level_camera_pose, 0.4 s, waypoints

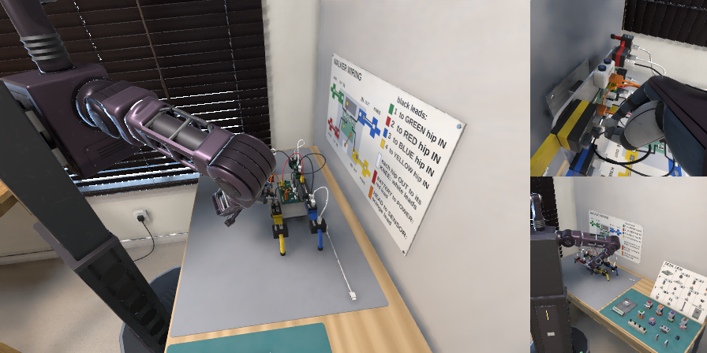R -9 527 585, 83 55 13, -12 -5 99, 2, tips 13 29 104, 13 49 105, 6 38 53, -9 36 47, -18 35 42. Base. Camera 646, -5 60 80, 100 8 0
R498632396583555513488495599002t500500500i500500500m500500500r500500500l500500500 B500500500

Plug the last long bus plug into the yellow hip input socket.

R498633396582555514490490599000t503520492i504480491
